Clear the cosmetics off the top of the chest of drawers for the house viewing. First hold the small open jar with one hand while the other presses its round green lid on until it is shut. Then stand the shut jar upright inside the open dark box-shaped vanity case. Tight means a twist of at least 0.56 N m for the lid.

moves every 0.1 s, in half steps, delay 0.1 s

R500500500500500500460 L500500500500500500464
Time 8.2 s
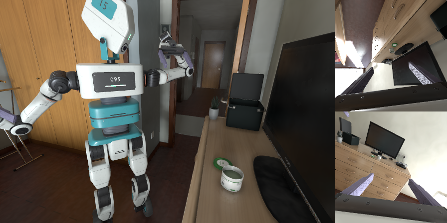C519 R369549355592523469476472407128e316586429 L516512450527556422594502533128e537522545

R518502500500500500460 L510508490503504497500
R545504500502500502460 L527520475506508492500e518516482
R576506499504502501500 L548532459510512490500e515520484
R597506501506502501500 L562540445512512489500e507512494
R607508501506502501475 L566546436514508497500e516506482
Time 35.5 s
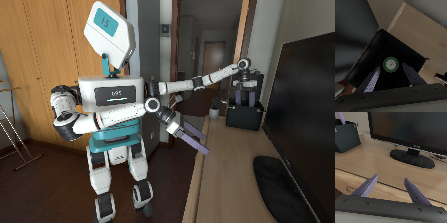C519 R542585386581558491489500401096e415561376 L619572469521598497535489407082e553542513

L494458499494500464500
L492458500494500464500
L490458502493498467500
L486456501491494467500
L478456503487490470500
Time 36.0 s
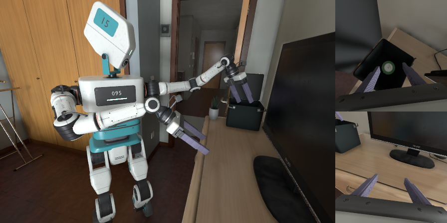C519 R542585386581559491489501401096e415561376 L617559470555583491530471409082e548548529

L470460503482486475500
L464464506479482480500
L466470505480482486500
L472478504484484491500
L484488502489490496500
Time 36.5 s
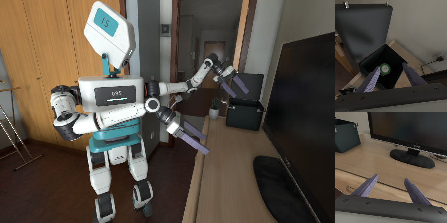C519 R542585386581558491489500401096e415561376 L609549471572568488534450421082e545550535

hold
hold
hold
hold
hold
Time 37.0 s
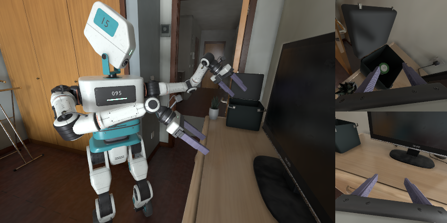C519 R542585386581559491489500401096e415561376 L607548471573567488536447424082e545550536

hold
hold
hold
hold
hold
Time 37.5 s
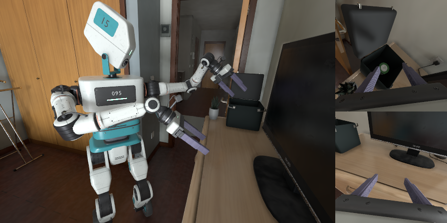C519 R542585386581558491489500401096e415561376 L607548471573567488536447423082e545550536

done
